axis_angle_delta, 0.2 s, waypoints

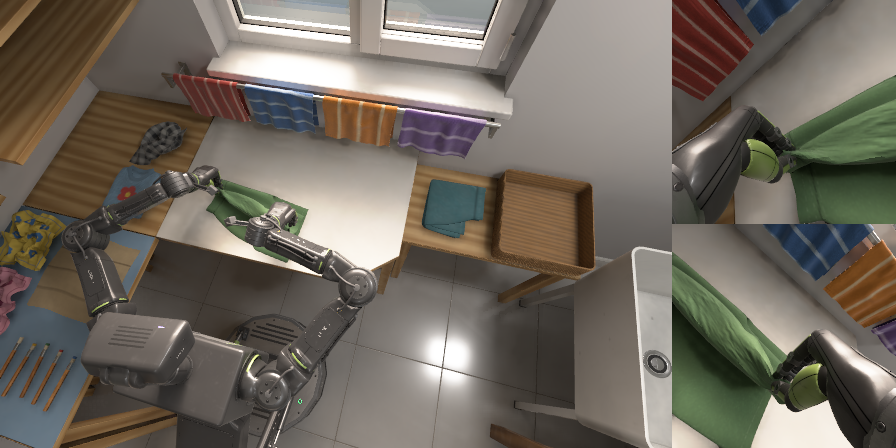R 490 -67 899, 1 0 -100, 100 0 1, 0, tips 17 32 123, 21 46 124, 5 43 123, -12 47 122, -27 49 109. L 586 220 857, 0 1 -100, -100 1 0, 0, tips 17 -35 124, 22 -50 126, 3 -47 125, -12 -47 122, -28 -49 109. Base. Camera 139 -409 1887, 36 16 -92, 25 -97 -7

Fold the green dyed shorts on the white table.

right position: -1.3 0.2 -2.0; rotation: -0.15 0.93 0.34 0.2; thumb: 0.5 4.1 -2.2; index: -0.3 -2.3 -1.4; middle: 0.0 -0.9 -0.6; ring: 0.0 0.0 0.0; little: 0.0 0.1 0.0
left position: -0.7 0.2 -0.8; rotation: -0.08 0.99 0.12 0.1; thumb: 0.6 -4.5 -2.6; index: -0.4 2.7 -1.5; middle: 0.2 1.2 -0.8; ring: 0.0 -0.1 0.0; little: 0.0 -0.1 0.0
